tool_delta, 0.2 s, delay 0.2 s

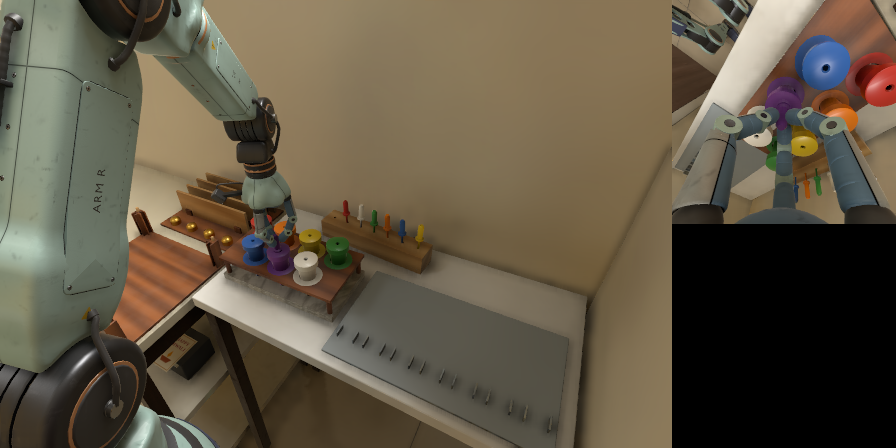R -155 494 629, 4 100 -7, 33 5 94, 9, tips 0 -15 147, 10 5 146, -10 6 147. Base. Camera 644, -3 60 80, 100 5 0

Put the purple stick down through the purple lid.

R500500501500500500524t500489500i511506501m488507500 B500500500
